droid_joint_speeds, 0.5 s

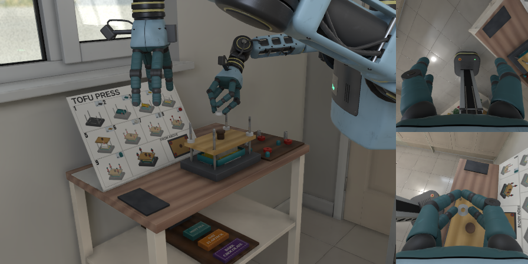R joints 95 106 -99 122 -55 59 -150, 393 -309 216, 31 64 -70, 90 -44 0, 0, tips 19 -7 130, 19 6 131, -19 20 131, -19 -16 131. L joints 119 24 -99 80 -65 97 -34, 495 86 347, 0 0 -100, 0 -100 0, 112, tips 19 66 131, 19 -66 131, -19 -66 131, -19 66 131. Torso joints 689. Base. Camera 335 778 489, 11 -95 -31, -99 -10 -3

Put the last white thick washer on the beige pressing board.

[-0.05, -0.10, -0.04, -0.01, -0.02, -0.08, -0.03, 1.00, 0.000, 0.000, 0.000, 0.000, 0.000, 0.000, 0.000, 0.000, 0.000, 0.000, 0.000, 0.000, 0.00, 0.00, 0.00, 0.00, 0.00, 0.00, 0.00, 0.00, 0.000, 0.000, 0.000, 0.000, 0.000, 0.000, 0.000, 0.000, 0.000, 0.000, 0.000, 0.000, 0.000, 0.000, 0.000, 0.000]
